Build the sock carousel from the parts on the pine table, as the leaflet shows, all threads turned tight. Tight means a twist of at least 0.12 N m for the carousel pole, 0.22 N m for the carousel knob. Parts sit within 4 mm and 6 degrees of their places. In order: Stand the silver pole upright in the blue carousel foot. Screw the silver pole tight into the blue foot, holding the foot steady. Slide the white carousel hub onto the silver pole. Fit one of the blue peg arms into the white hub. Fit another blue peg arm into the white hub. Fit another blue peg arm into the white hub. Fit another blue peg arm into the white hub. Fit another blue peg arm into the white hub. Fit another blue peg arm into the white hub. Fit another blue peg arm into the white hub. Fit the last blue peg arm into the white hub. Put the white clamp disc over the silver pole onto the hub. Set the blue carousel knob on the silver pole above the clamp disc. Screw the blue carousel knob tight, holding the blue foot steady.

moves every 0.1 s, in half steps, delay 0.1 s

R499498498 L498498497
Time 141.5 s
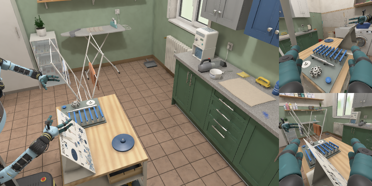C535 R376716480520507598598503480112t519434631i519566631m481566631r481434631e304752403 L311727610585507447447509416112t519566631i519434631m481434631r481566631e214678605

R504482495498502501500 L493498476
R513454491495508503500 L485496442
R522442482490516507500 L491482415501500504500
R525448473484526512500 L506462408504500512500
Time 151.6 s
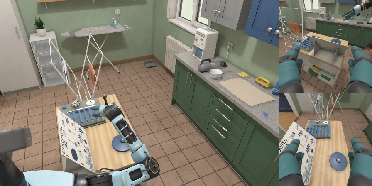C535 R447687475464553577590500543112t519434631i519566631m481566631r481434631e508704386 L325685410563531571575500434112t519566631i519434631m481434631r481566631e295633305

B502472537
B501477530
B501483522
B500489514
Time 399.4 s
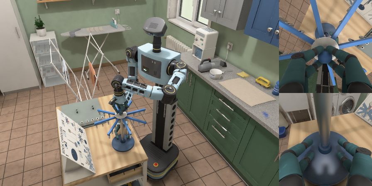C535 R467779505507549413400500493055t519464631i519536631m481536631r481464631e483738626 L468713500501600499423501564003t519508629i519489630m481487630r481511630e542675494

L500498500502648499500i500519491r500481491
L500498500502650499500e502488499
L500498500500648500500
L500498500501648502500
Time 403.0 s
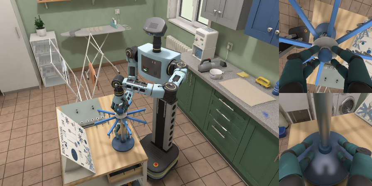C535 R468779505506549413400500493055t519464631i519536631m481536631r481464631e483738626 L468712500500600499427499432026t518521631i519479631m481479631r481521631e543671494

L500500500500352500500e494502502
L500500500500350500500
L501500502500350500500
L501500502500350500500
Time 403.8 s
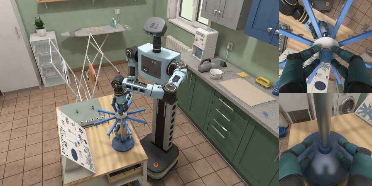C535 R468779505506549413400500493055t519464631i519536631m481536631r481464631e483738626 L468713500500600500581499441025t518521631i519479631m481479631r481521631e543672494

L500500500498352501500
L501500502498352501500
L501500502498352501500e500502500
L501500502498350501500
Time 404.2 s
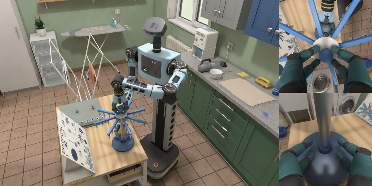C535 R468779505506549413400500493055t519464631i519536631m481536631r481464631e483738626 L468713500500600499597500525025t518521631i519479631m481479631r481521631e542673494

L500500500500350500500
L500500500500350500500
L500500500498352501500e498506501
L501500502498352501500
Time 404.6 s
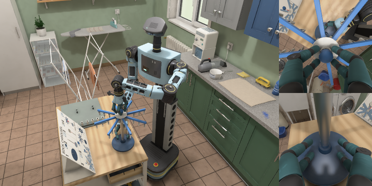C535 R468779505506549413400500493055t519464631i519536631m481536631r481464631e483737626 L468713500501600500542500591025t518521631i519479631m481479631r481521631e542674494

L501498502498352501500
L501498502498350501500t500495500i500505500m500505500r500494500e498504501
L500498500498350501500
L500500500498358501500t500495500i500505500m500506500r500494500
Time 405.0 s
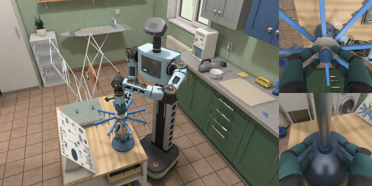C535 R468779505506549413400500493055t519464631i519536631m481536631r481464631e483738626 L468713500500600500457501590023t518520631i519480631m481480631r481520631e542675494

L501500502500400500500t500495500i500505500m500506500r500494500
L501500502500448500500t500495500i500505500m500501500r500500499
Lt500495500i500505500r500501500
Lt500498499i500504498m500505498r500495498
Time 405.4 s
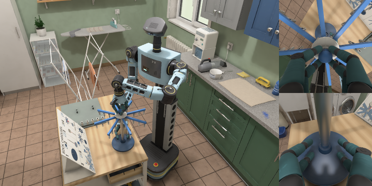C535 R468779505506549413400500493055t519464631i519536631m481536631r481464631e483738626 L468712500500600500411500545011t518513631i519486631m481485632r481514631e542676495

Lt500494497i500511495m500515494r500485495
L500500500500508500500t500491495i500515493m500520492r500481492
L500500500500548500500m500517493r500483493e502494499
L500498500500594500500
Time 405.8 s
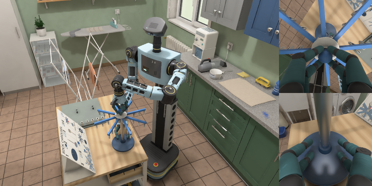C535 R468779505506549413400500493055t519464631i519536631m481536631r481464631e483738626 L468713500500600500411501545006t519511630i519489630m481488631r481512631e542676495

L500498500500630500500t500491497i500516493m500517492r500482492
L500498500500646500500t500490495i500518491m500519490r500480490e502492499
L500498500500648500500t499489495i500520490m500521489r500478489
L500498500502648499500t499489495i500519490
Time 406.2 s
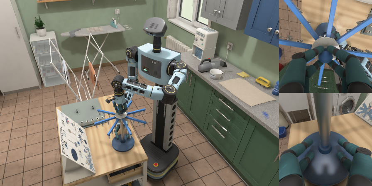C535 R468779505506549413400500493055t519464631i519536631m481536631r481464631e483738626 L468713500501600499455501589004t519510630i519489630m481489630r481512631e542675494

L500498500502648499500m500520490e502490499
L500498500502648499500
L500498500500648500500
L500498500500648500500
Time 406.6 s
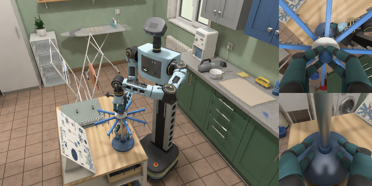C535 R468779505506549413400500493055t519464631i519536631m481536631r481464631e483738626 L468713500501600499540500592004t519510630i519490630m481489630r481512631e542674494

L500498500502648499500e500492500
L500498500502648499500
L500498500502648499500
L500498500500648500500
